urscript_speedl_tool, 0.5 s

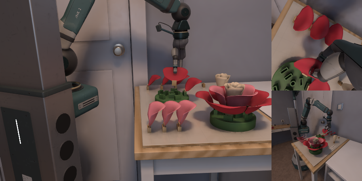R 155 215 1007, -20 80 -57, 26 60 76, 0, tips 15 36 123, 20 48 124, 4 50 124. Base. Camera 329, -1 27 96, 100 5 0

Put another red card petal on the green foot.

speedl(in_tool([-0.007, 0.016, 0.024, 0.00, 0.10, 0.13]), a=5)
rq_move(255)
set_thumb([0.000, 0.000, 0.000])
set_index([0.000, 0.000, 0.000])
set_middle([0.000, -0.003, -0.001])
set_base([0.000, 0.000, 0.000])
